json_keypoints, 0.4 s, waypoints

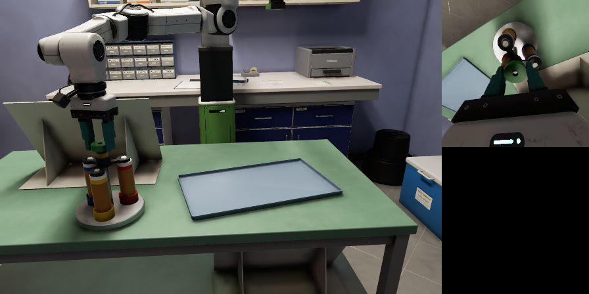R 890 -337 194, 0 0 -100, -28 -96 0, 44. Base. Camera 1651 -84 470, -93 5 -36, 7 100 -2
{"arm": {"points": [890.7, -336.5, 314.3, 899.4, -305.8, 194.3, 881.5, -367.5, 194.4]}, "base": [0.0, 0.0, 0.000]}

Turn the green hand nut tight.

{"arm": {"points": [891.0, -337.0, 314.9, 916.2, -326.7, 194.8, 865.1, -346.9, 194.9]}, "base": [0.1, 0.0, 0.000]}
